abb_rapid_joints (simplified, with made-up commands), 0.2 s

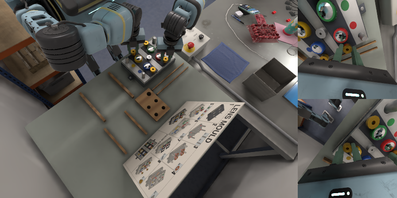R joints 140 9 -103 123 -77 70 144, 312 18 82, 1 2 -100, 57 82 2, 25. L joints 118 32 -85 111 91 -94 -142, 455 109 82, 0 -1 -100, 65 76 -1, 27. Torso joints 386. Base. Camera 719 -326 712, -24 32 -92, 70 71 6
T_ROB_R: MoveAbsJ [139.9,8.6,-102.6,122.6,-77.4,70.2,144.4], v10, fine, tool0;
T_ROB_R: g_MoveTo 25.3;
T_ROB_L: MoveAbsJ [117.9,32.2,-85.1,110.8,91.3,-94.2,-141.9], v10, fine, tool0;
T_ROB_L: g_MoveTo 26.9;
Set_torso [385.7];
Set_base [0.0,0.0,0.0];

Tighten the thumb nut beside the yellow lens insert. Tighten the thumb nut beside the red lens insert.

T_ROB_R: MoveAbsJ [139.5,8.9,-102.5,122.7,-77.8,70.2,138.5], v10, fine, tool0;
T_ROB_R: g_MoveTo 15.4;
T_ROB_L: MoveAbsJ [117.8,32.2,-85.2,110.8,91.2,-94.1,-136.1], v10, fine, tool0;
T_ROB_L: g_MoveTo 17.1;
Set_base [0.0,0.1,0.0];
